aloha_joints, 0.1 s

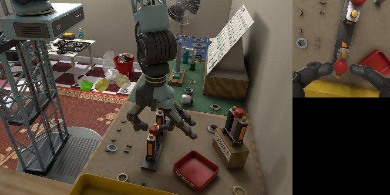R joints 20 51 -20 104 31 30 -62, 595 -369 885, 0 0 -100, 100 4 0, 34, tips 0 -30 157, 30 125 157, 0 28 160, -30 123 158. Torso joints 620. Base. Camera 634 -916 1359, -10 84 -54, 99 12 0
[0.343, 0.895, -0.342, 1.820, 0.550, 0.524, -1.086, 0.22, 0.000, -0.030, 0.157, 0.030, 0.125, 0.157, 0.000, 0.028, 0.160, -0.030, 0.123, 0.158, 0.620, 0.000, 0.000, 0.000]

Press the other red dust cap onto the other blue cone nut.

[0.347, 0.903, -0.336, 1.817, 0.552, 0.517, -1.089, 0.23, 0.000, -0.030, 0.158, 0.030, 0.124, 0.157, 0.000, 0.028, 0.160, -0.030, 0.125, 0.157, 0.620, 0.000, 0.000, 0.000]
